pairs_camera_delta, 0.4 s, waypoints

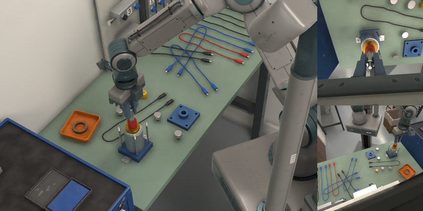R -83 17 1554, 6 67 74, 56 -63 54, 15. Base. Camera 1336, -5 -67 -74

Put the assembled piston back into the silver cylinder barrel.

position x=+3 y=+31 z=+34 rotation rx=+0.0 ry=+0.1 rz=+0.0 grip=-15 | base forward=+0 left=+0 turn_left=+0.0
